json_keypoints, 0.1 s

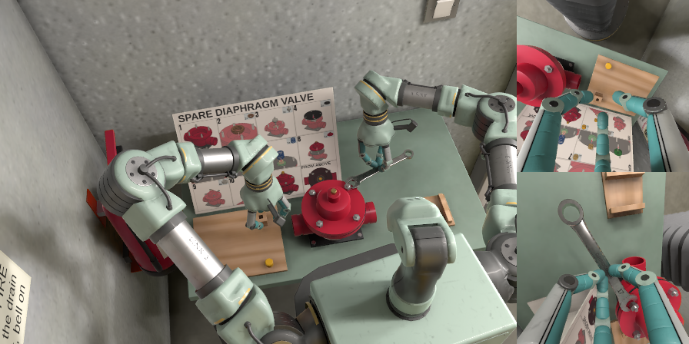R 507 -199 128, -24 -2 -97, -63 76 14, 4, tips 0 -5 145, 16 9 147, -5 3 146. L 405 141 217, 0 0 -100, -63 77 0, 34, tips 0 25 147, 22 -12 146, -21 -12 147. Camera -220 238 1307, 57 -9 -82, -29 -95 -10
{"right": {"points": [536.5, -196.6, 244.3, 514.9, -207.6, 126.2, 500.0, -189.6, 129.6], "thumb": [0.0, -4.8, 145.2], "index": [16.2, 9.1, 147.2], "middle": [-5.4, 2.5, 146.0]}, "left": {"points": [404.9, 141.3, 336.8, 387.7, 161.8, 216.8, 421.8, 120.2, 216.9], "thumb": [0.0, 24.9, 146.7], "index": [21.9, -12.3, 146.1], "middle": [-21.4, -12.4, 146.9]}}

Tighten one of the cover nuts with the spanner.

{"right": {"points": [535.7, -194.2, 244.7, 525.8, -218.9, 123.9, 487.6, -173.3, 132.6], "thumb": [0.0, 23.5, 124.0], "index": [-21.8, -12.6, 113.2], "middle": [29.8, -17.3, 109.8]}, "left": {"points": [404.4, 141.6, 337.0, 387.2, 162.1, 216.9, 421.5, 120.3, 217.0], "thumb": [0.0, 25.0, 146.6], "index": [21.9, -12.4, 146.1], "middle": [-21.3, -12.4, 147.0]}}
